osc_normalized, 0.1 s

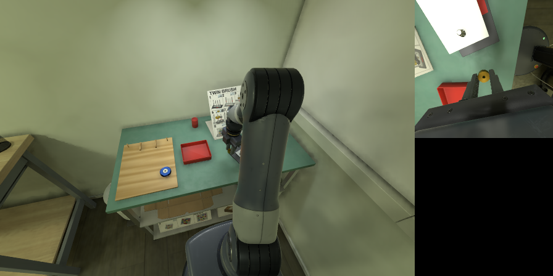R 471 -120 933, -1 1 -100, -97 -24 1, 26. Base. Head -16 46. Camera 19 131 1543, 67 -19 -72, -28 -96 0

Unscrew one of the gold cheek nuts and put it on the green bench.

[-0.004, -0.004, -0.061, -0.007, -0.005, 0.012, 0.71, 0.000, 0.000, 0.000, 0.000, 0.000]
